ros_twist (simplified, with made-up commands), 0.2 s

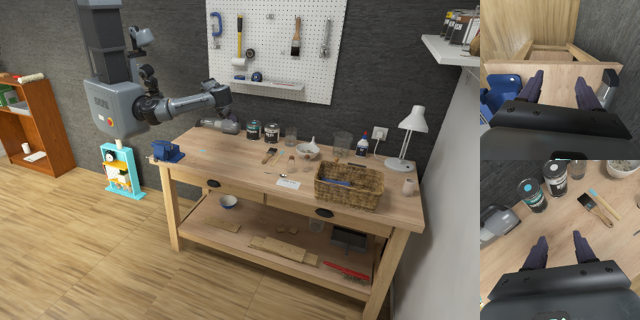R 561 -290 1134, 64 -16 -75, -24 -97 0, 50. L 404 232 1106, 20 0 -98, 97 17 19, 62. Base. Camera -728 -1424 1812, 67 55 -50, 64 -77 0

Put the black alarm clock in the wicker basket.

right_twist: {linear: {x: 0.000, y: 0.000, z: 0.000}, angular: {x: 0.00, y: 0.00, z: 0.00}}
right_gripper: {position: 0.050}
left_twist: {linear: {x: 0.000, y: 0.000, z: 0.000}, angular: {x: 0.00, y: 0.00, z: 0.00}}
left_gripper: {position: 0.062}
cmd_vel: {linear: {x: -0.080, y: 0.235}, angular: {z: 0.09}}
